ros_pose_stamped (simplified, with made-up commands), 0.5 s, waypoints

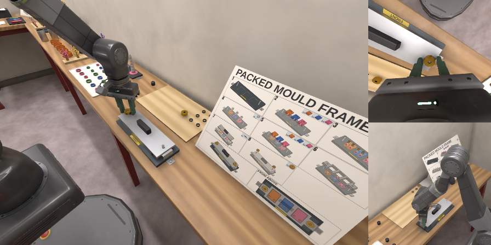R 449 6 57, 0 0 -100, -44 90 0, 36. Camera 193 -479 482, 57 44 -69, 63 -78 2
pose: {position: {x: 0.4491, y: 0.0057, z: 0.0568}, orientation: {x: 0.224, y: -0.975, z: -0.001, w: 0.001}}
gripper: {position: 0.0361}

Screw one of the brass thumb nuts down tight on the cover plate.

pose: {position: {x: 0.4489, y: 0.0058, z: 0.0572}, orientation: {x: 0.667, y: -0.745, z: 0.000, w: -0.003}}
